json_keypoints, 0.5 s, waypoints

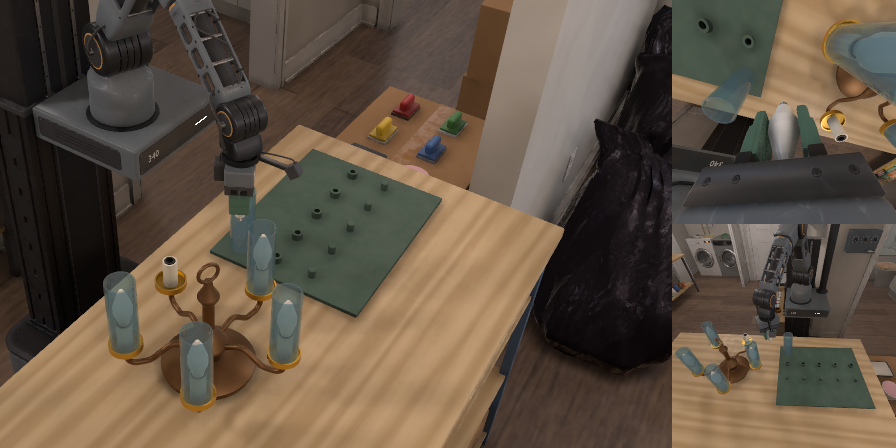R 479 -160 215, 0 0 -100, 50 -86 0, 32. Base. Camera 1191 -1239 1259, -33 69 -64, 87 49 9
{"arm": {"points": [479.0, -160.8, 334.5, 466.3, -137.8, 214.5, 492.7, -183.1, 214.5]}, "base": [0.0, 0.0, 0.000]}

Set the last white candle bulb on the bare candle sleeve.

{"arm": {"points": [460.6, -210.2, 356.0, 439.4, -198.9, 236.0, 482.2, -221.3, 236.0]}, "base": [0.3, 0.0, 0.000]}
